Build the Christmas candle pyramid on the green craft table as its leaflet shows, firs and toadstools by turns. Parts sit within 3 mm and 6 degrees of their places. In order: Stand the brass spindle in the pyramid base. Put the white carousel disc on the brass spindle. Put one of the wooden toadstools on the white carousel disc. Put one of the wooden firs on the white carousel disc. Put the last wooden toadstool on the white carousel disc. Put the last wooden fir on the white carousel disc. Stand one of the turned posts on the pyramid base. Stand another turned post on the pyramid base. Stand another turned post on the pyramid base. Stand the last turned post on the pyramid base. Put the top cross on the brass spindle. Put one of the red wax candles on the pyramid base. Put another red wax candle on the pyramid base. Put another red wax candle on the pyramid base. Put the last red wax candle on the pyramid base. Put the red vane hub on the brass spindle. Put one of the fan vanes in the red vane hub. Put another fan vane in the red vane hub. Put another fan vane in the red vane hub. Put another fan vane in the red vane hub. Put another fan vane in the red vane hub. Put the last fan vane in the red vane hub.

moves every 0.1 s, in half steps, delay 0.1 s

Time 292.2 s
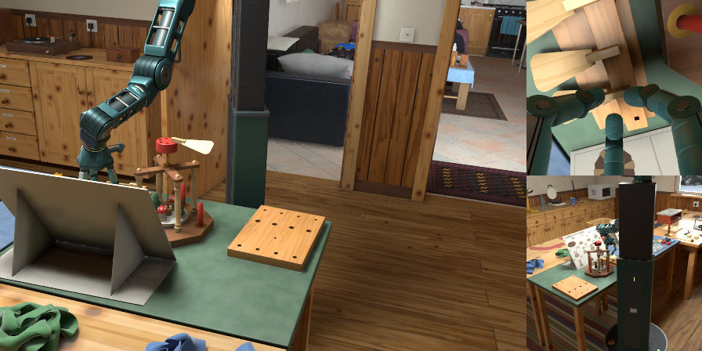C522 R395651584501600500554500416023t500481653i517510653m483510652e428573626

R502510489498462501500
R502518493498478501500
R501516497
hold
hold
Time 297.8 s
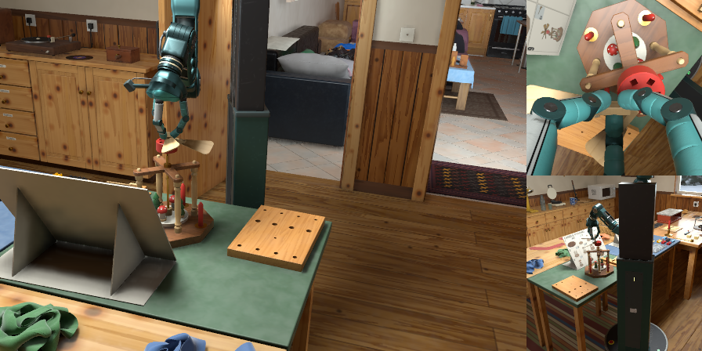C522 R445599574496600501531500595011t500487652i511507651m486508652e448582642

R499502503497500493500i498501500m506496497
R498502501i498501500m506496497
R498502501499500496500i498501499m506496497
R498504501i498501499m507496497
R500506500i498501500
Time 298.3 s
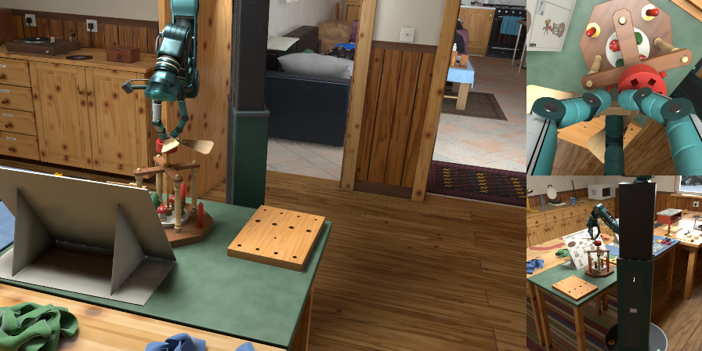C522 R445599574501600499531501595011t500488652i511506651m486508652e447582644

R500506500i498502500
R501506502i498501500
R501508502i498501499m507495496
Ri498501499m507496497
Ri497501499m507495497
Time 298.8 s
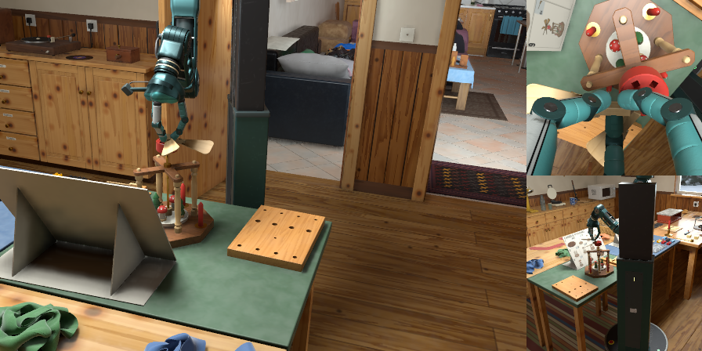C522 R445601574501600499531501595012t500487652i511507652m486508652e447582645

Ri497501499m506496497
Ri497501500m506496497
Ri497501500m507496497
R500500500i497501499
R500502500i497501499
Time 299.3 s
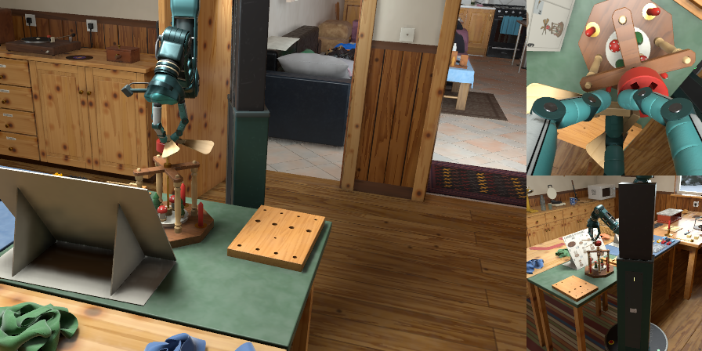C522 R445601574501600499531501595012t500487652i511507652m486508652e447582645

Ri497501499
Ri497501499
Ri497501499
Ri497501499
R500500500i497501499
Ri497501499
R500502500i497501499
R498508501i497501499
R498512501500502500500i497501499
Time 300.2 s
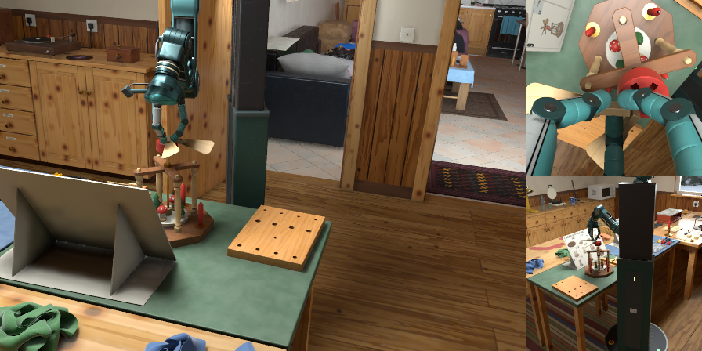C522 R445602574501600499531501595012t500487652i511507652m486508653e447582645

R498510501i497501499
R500504500i497501499
Ri497501499
Ri497501499
Ri497501499
Ri497501499
Rt500501500i498501499m505497497
Rt500501500i499500500m502499499
Rt500499500i501500500m499500500
Rt500498500i501501500m499501500
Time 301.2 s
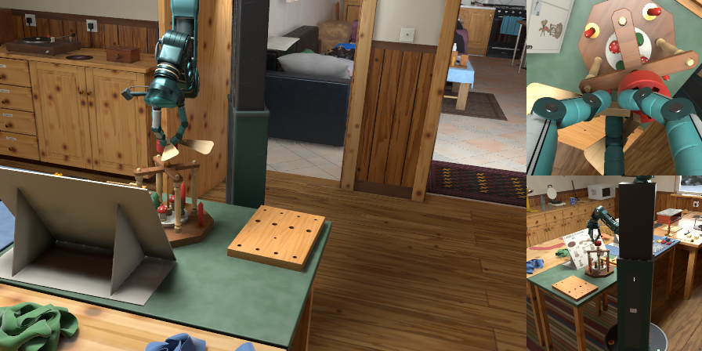C522 R445604574501600499532501595013t500487652i512507652m485509653e447583646

Rt500497500i502501500m499501500
Rt500497500i503502500m498501500
Rt500497500i503502500m498501500
hold
Rt500498500i502501500m500500499
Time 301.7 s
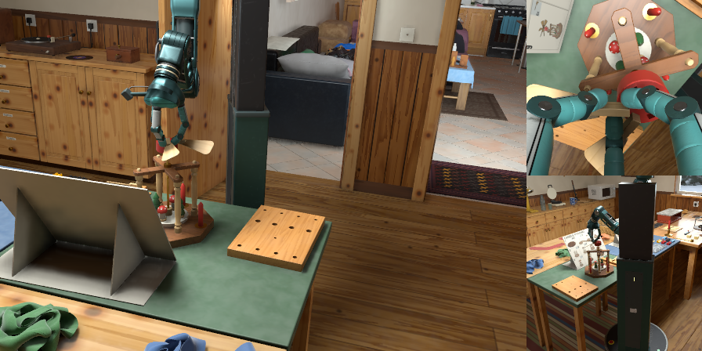C522 R445604574501600499532501595020t500483652i515509652m482510653e447583646

R500498500m501500500
R500496500
R500496500t500499500
Rt500499501
Rt500499501i501501501
hold
R500496500
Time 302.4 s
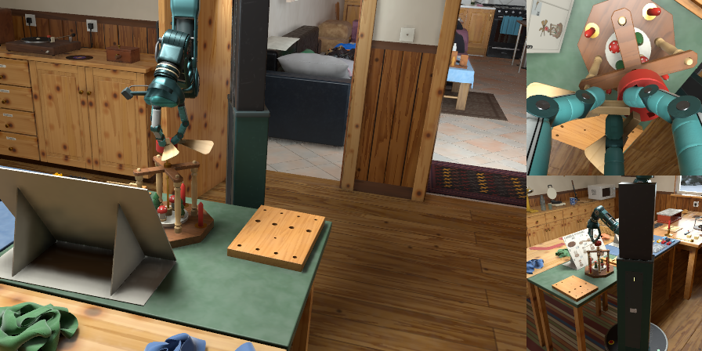C522 R445603574501600499532501595023t500481653i517510652m483510653e447583646

R500484500
R498474501
R490474502500498500500
R481484505
R479496508503498501500
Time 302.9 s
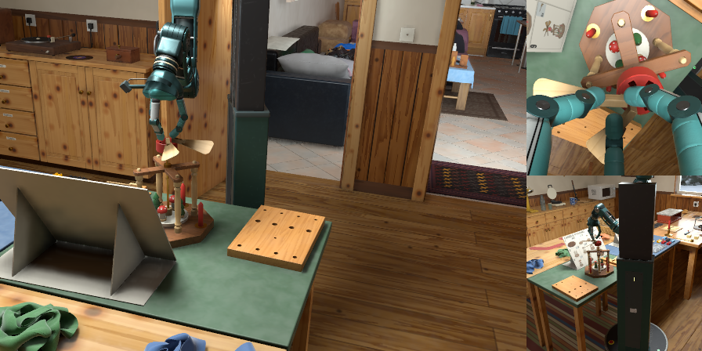C522 R443598574501600499531501595023t500481653i517510653m483510653e446582643

R483506506
R491512503
R496512501500498500500
R500510500
R500510500
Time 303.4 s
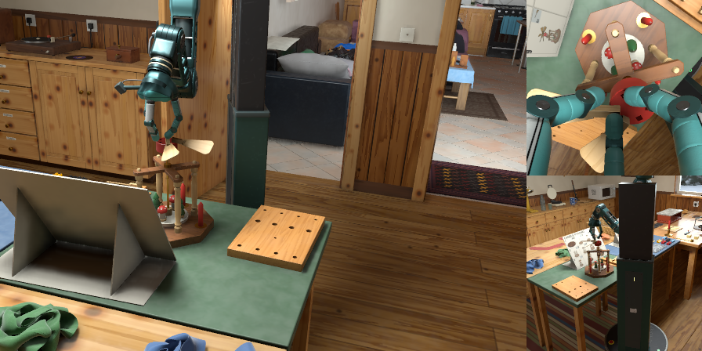C522 R440600575500600500529500596023t500481653i517510653m483510653e446582645

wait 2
Rm498501501
hold
R500500500m497502501
R500484500
R499468498500502500500
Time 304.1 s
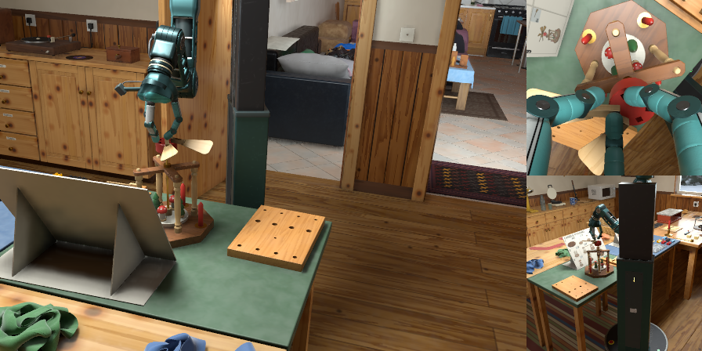C522 R440601575501600500529500596022t500481653i517510653m483510652e446582645

R494466489500506500500m499500501
R489478481500510500500m501500500
R476494464500516500500
R463508452500520500500
R448516436500520500500
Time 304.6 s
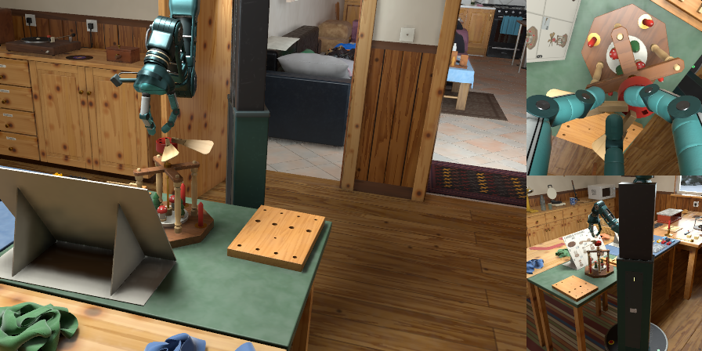C522 R437595570501600500538500592023t500481653i517510653m482510653e444579636

R439518429500518500500
R437518428498518501500
R441518434498516501500
R456516450499512503500
R470510466499510503500
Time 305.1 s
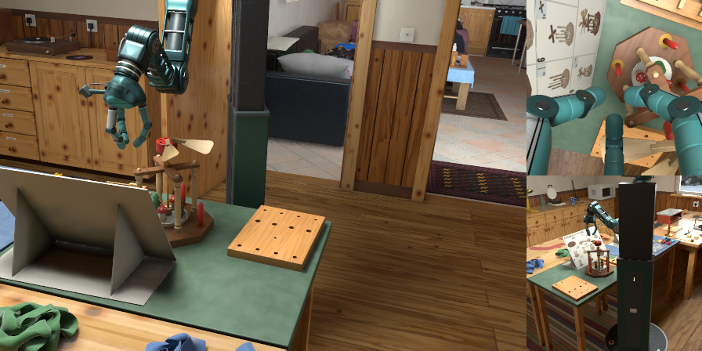C522 R422600553501600500552499585023t500481653i517510653m482510653e439573624

R485506482
hold
hold
hold
B496500500
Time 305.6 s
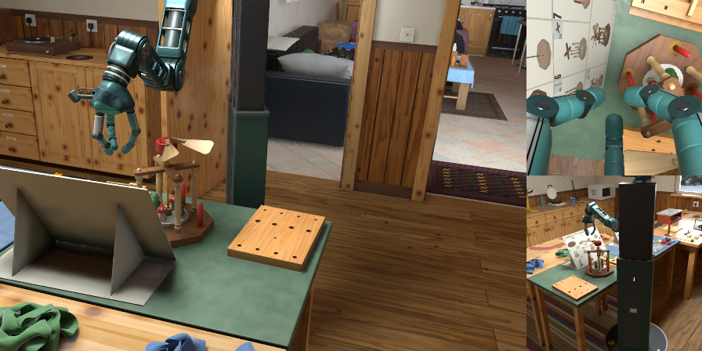C522 R419601549500600500555500584023t500481653i517510653m482510653e438572623

B484500500
B472500500
B467500501
B475500501
B488500500
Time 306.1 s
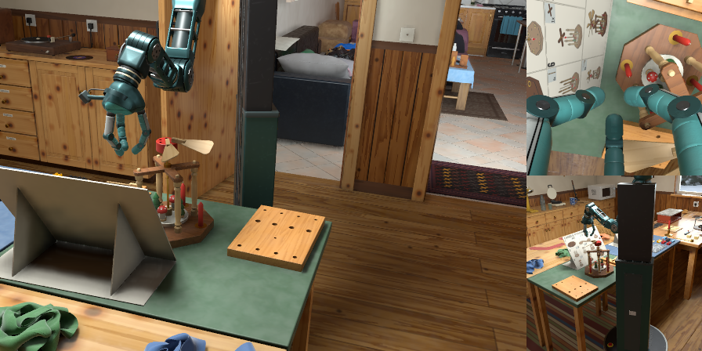C522 R430601551500600500555500583023t500481653i517510653m482510653e450572625

B498500492
B502500480
B502500467
R499498503 B501500456
B499500447
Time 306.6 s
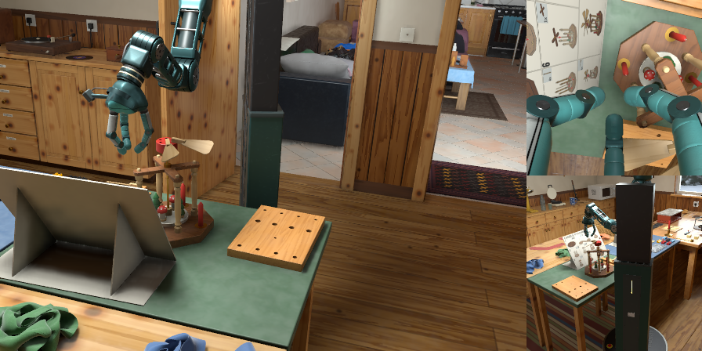C522 R422602554501600500560500580023t500481653i517510653m482510653e446572627

R508496504 B499500438
B500500431
B500500425
B500500421
B500500419
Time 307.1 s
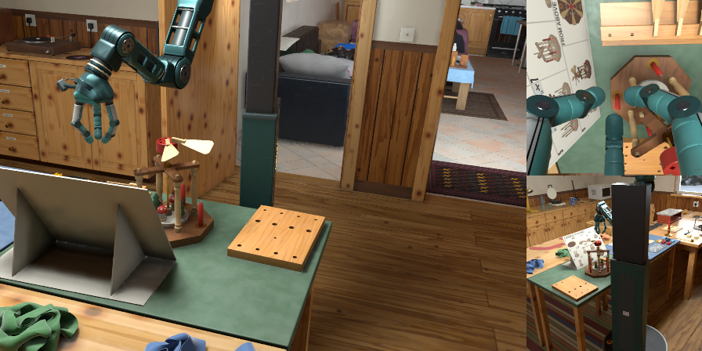C522 R396601571500600500577500563023t500481653i517510653m482510653e436572637

B501500418
B500500419
B500500421
B500500426
B500500432
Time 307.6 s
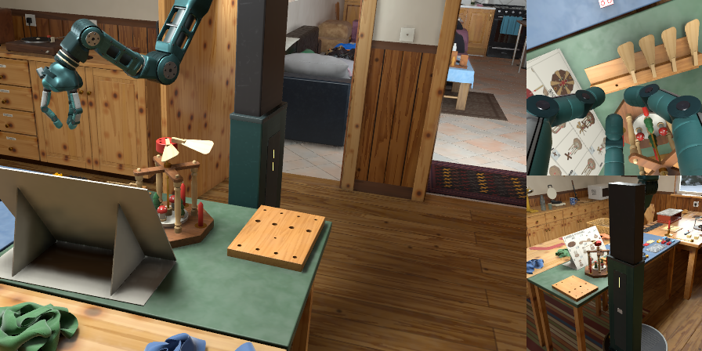C522 R370601599500600500592500538023t500481653i517510653m482510653e427572650

B500500440
B500500449
B500500459
B500500470
R501500497 B500500481
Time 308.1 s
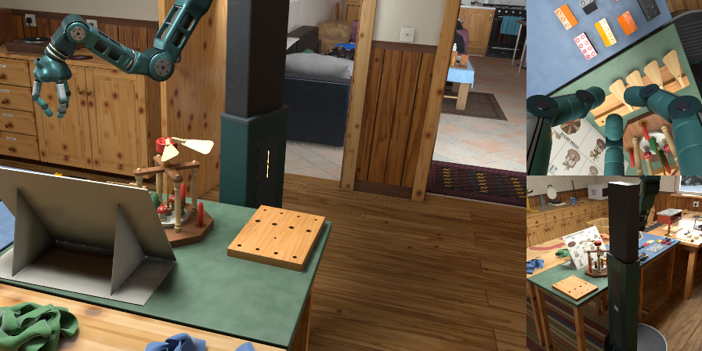C522 R358601621500600500598500520023t500481653i517510653m482510653e424572659

B501500493
B507500499
B516500501
B528500500
R493502505 B538500499
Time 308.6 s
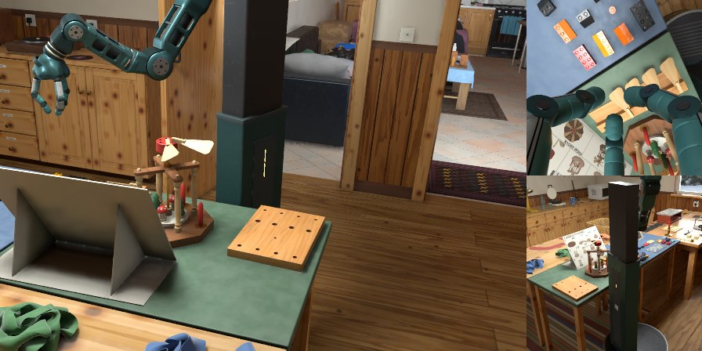C522 R354601625500600500598500518023t500481653i517510653m482510653e419572664

B548500499
R493502505 B556500499
B562500499
B566500499
B569500499
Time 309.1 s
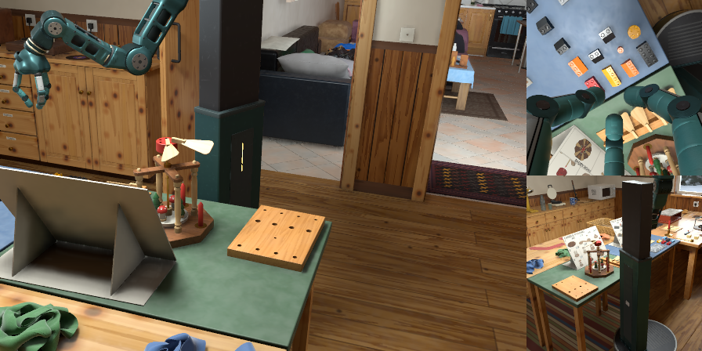C522 R331601643500600500598500517023t500481653i517510653m482510653e395572681

B570500499
B568500499
B565500499
B560500499
B553500499
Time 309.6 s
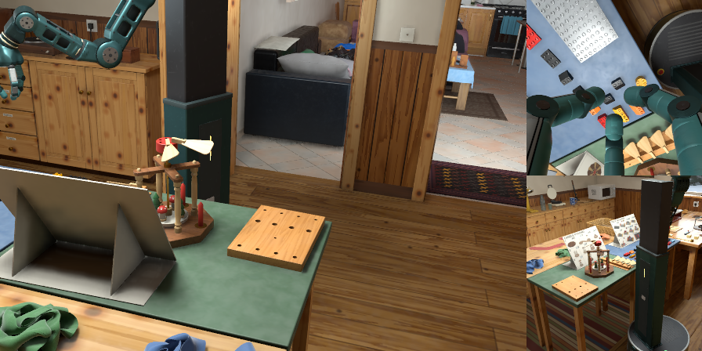C522 R303601665500600500599500517023t500481653i517510653m482510653e368572703

B545500499
B535500499
B525500500
B513500500
B504500502
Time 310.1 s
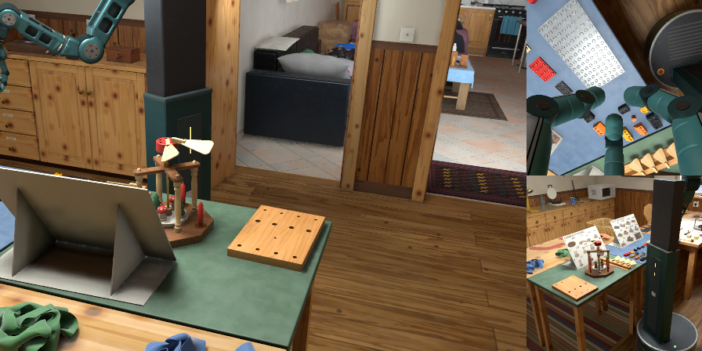C522 R287602677500600500599500517023t500481653i517510653m482510653e355572713

B500500509
B499500519
B500500528
R498500501 B500500537
B500500546
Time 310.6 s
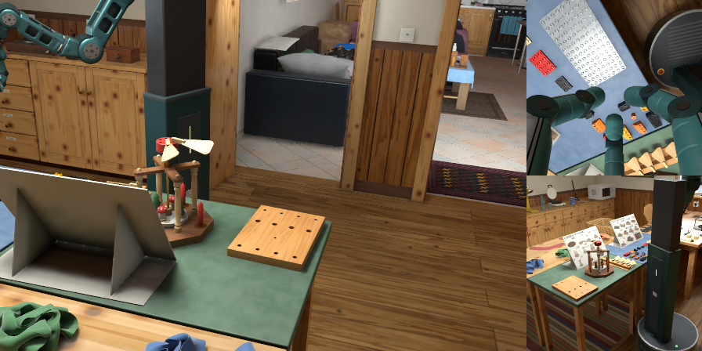C522 R291601670500600500597500522023t500481653i517510653m482510653e356572709

R499500498 B500500554
R503500497 B500500560
B500500567
R502500499 B500500572
B500500577
